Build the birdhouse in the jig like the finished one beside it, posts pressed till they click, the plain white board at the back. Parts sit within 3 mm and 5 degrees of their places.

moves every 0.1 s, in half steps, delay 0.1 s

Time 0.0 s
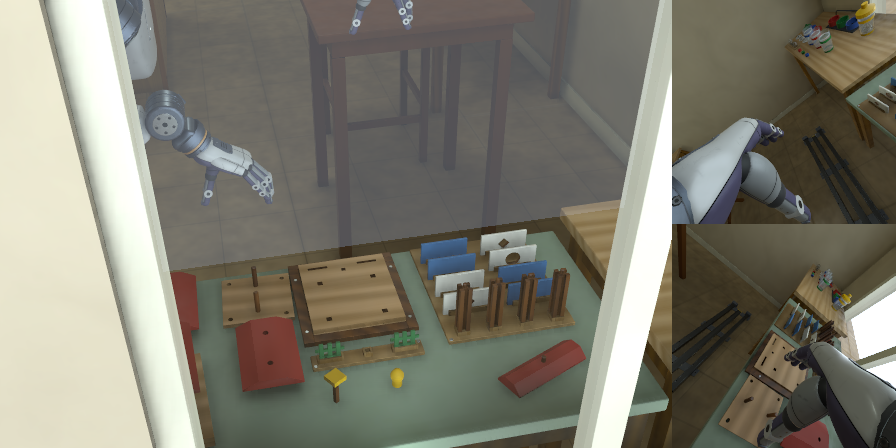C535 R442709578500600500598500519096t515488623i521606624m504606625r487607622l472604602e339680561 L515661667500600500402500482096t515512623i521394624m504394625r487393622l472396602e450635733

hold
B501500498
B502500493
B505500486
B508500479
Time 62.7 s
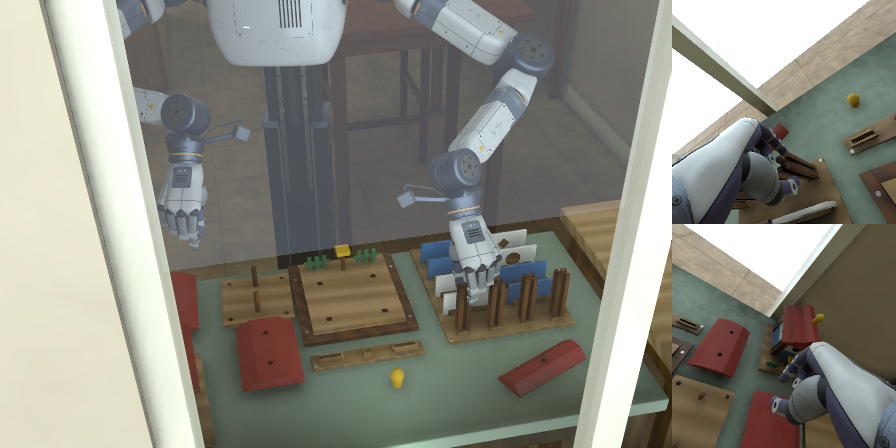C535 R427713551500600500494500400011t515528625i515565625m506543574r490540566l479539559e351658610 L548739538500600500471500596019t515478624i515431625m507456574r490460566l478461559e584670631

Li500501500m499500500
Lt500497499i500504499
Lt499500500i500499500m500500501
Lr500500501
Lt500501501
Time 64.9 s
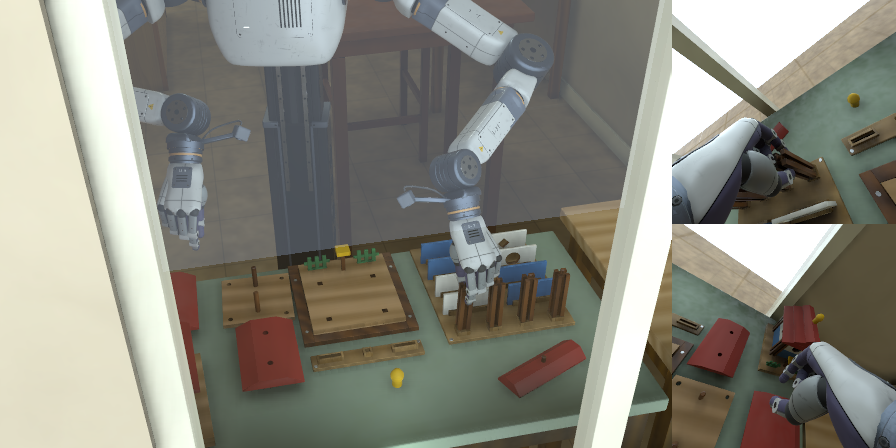C535 R427713551500600500494500400011t515528625i515565625m506543574r490540566l479539559e351658610 L548738538500600500471500596006t513466624i518434625m506457574r490460566l478461559e584670631

L481462503
L457470507e494498486
L426484511e482512476
L406490511500498500500
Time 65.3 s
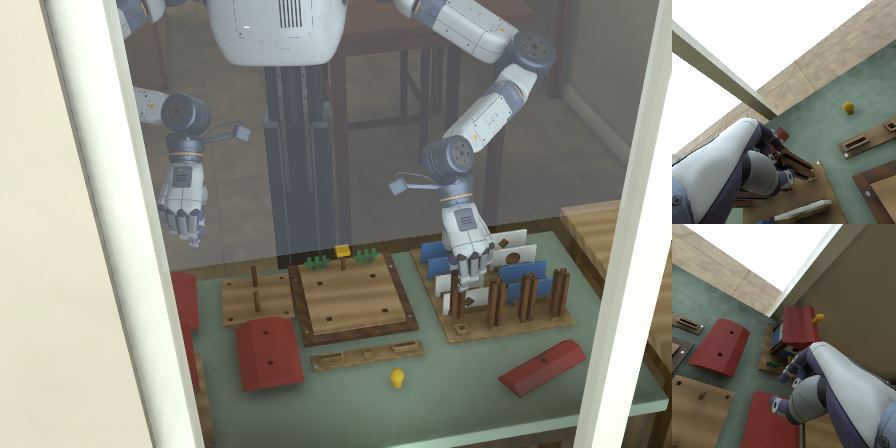C535 R427713551500600500494500400011t515528625i515565625m506543574r490540566l479539559e351658610 L543731539500600500471500596005t513465624i518433625m506457574r490460566l478461559e585668630

L392496514
L384498514
L384500515502498501500
L384500515e433538457
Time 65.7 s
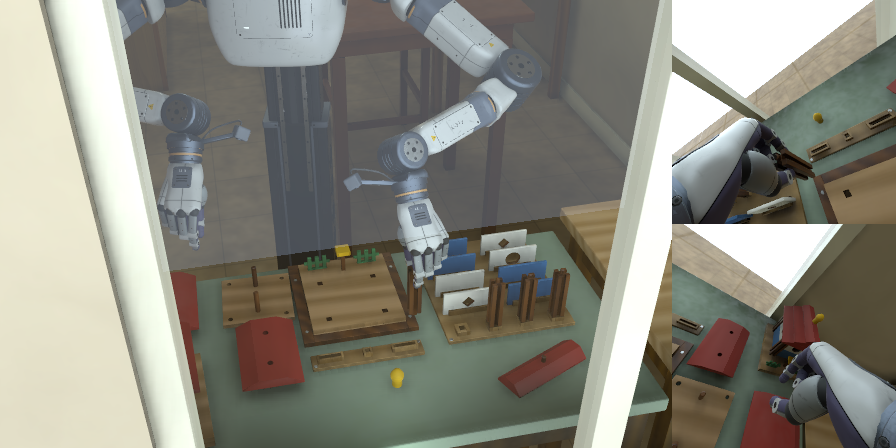C535 R427713551500600500494500400011t515528625i515565625m506543574r490540566l479539559e351658610 L522731542500600500470500595005t513465624i518433625m506457574r490460566l478461559e577675623

L386500516e431534458
L390502515e430532460
L401502514500498500500e431530464
L414504511
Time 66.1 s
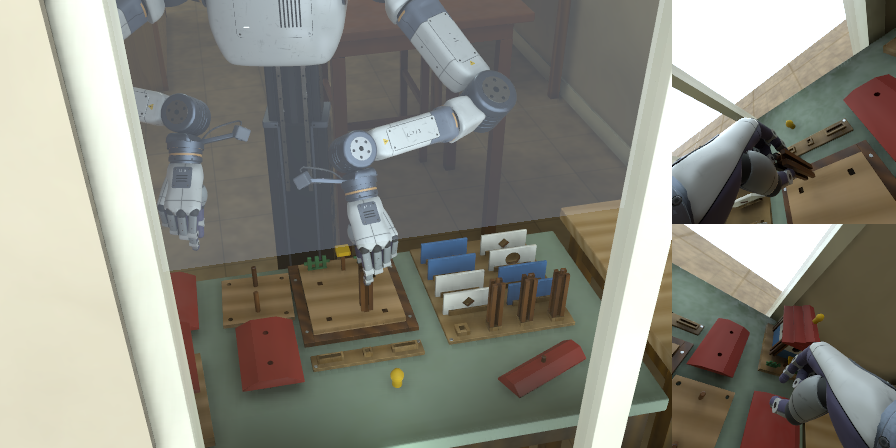C535 R427713551500600500494500400011t515528625i515565625m506543574r490540566l479539559e351658610 L500731545499600501469499595005t513465624i518433625m506457574r490460566l478461559e564682615

L429508509
L443514509
L461516506
L481518503
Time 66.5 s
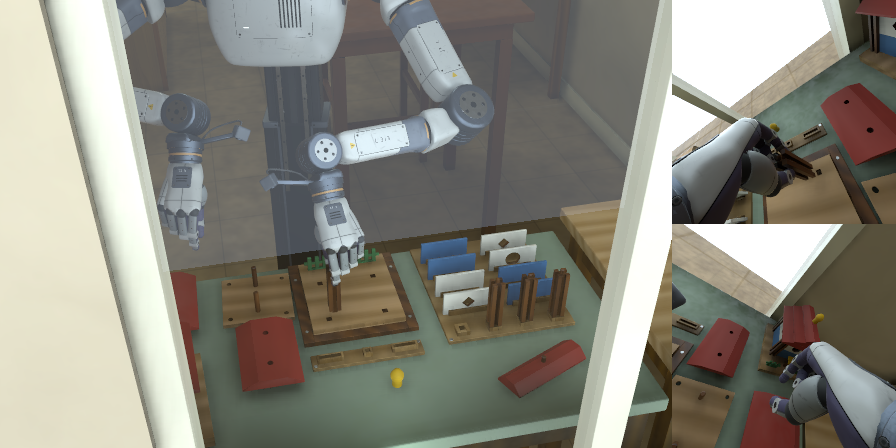C535 R427713551500600500494500400011t515528625i515565625m506543574r490540566l479539559e351658610 L486733547500600501468499595005t513465624i518433625m506457574r490460566l478461559e553687611

L494514500
hold
hold
hold
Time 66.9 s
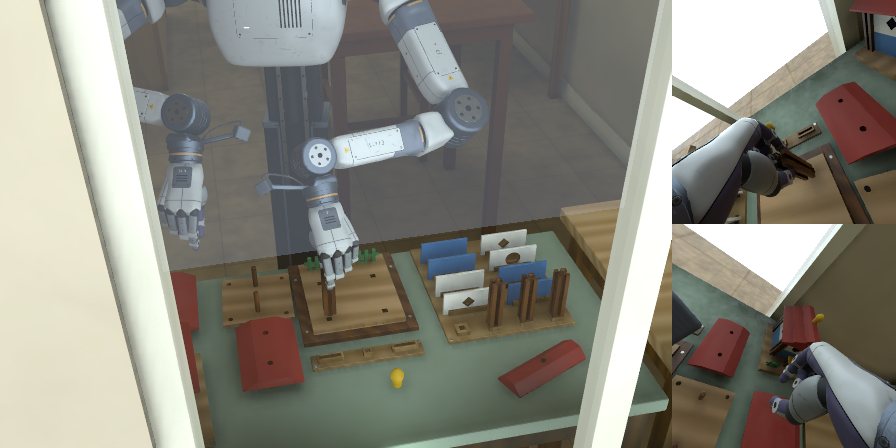C535 R427713551500600500494500400011t515528625i515565625m506543574r490540566l479539559e351658610 L485735547500600501468499595005t513465624i518433625m506457574r490460566l478461559e550688611

L498500501496498501500
L496500501491496502500
L498502501492498500500
L500504500
L501506498
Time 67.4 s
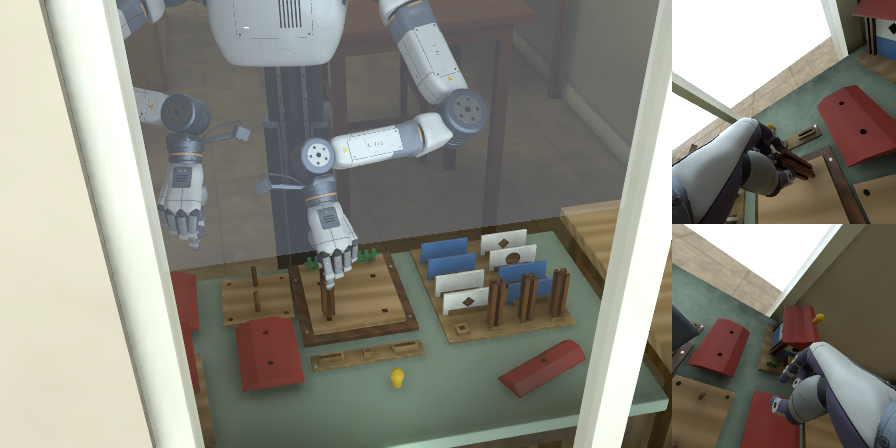C535 R427713551500600500494500400011t515528625i515565625m506543574r490540566l479539559e351658610 L484735547499600497467503594005t513465624i518433625m506457574r490460566l478461559e550689612

L501506498
L500508500
L500510500
L500510500
